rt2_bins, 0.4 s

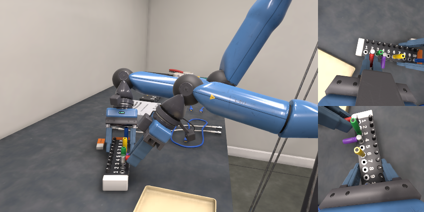R 540 -295 29, 19 48 -86, 93 -36 0, 60. L 541 -173 64, 52 -20 -83, -36 -93 0, 12. Camera 733 334 375, -43 -85 -30, -90 43 6

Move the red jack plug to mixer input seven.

0 128 128 128 128 128 128 125 127 129 140 126 122 128 255
